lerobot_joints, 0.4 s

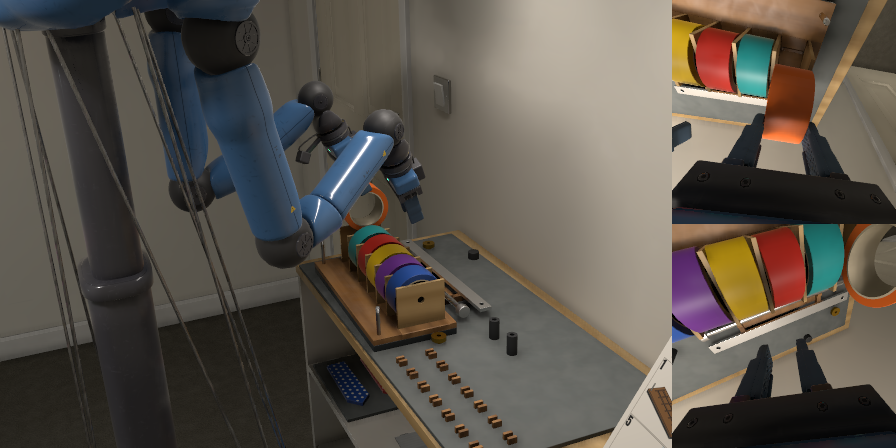R joints -32 8 110 2 -92 37, 488 47 209, 35 27 -90, 3 95 30, 32. L joints -1 -8 133 0 -102 -1, 436 210 226, 39 -1 -92, 3 100 0, 48. Torso joints 830. Base. Camera -152 -1403 814, 29 88 -37, 94 -33 -7
{"right_j1.pos": -31.7, "right_j2.pos": 8.3, "right_j3.pos": 110.0, "right_j4.pos": 2.4, "right_j5.pos": -92.1, "right_j6.pos": 37.1, "right_grip.pos": 34, "left_j1.pos": -0.6, "left_j2.pos": -7.8, "left_j3.pos": 132.8, "left_j4.pos": 0.5, "left_j5.pos": -102.0, "left_j6.pos": -1.0, "left_grip.pos": 51, "t1.pos": 830.4, "forward.pos": 0.0, "left.pos": 0.0, "turn_left.pos": 0.0}

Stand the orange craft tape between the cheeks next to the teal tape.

{"right_j1.pos": -31.7, "right_j2.pos": 8.3, "right_j3.pos": 110.1, "right_j4.pos": 2.3, "right_j5.pos": -92.1, "right_j6.pos": 37.2, "right_grip.pos": 34, "left_j1.pos": -1.0, "left_j2.pos": -7.6, "left_j3.pos": 131.6, "left_j4.pos": 0.2, "left_j5.pos": -102.2, "left_j6.pos": -0.4, "left_grip.pos": 40, "t1.pos": 830.5, "forward.pos": 0.0, "left.pos": -0.1, "turn_left.pos": 0.0}
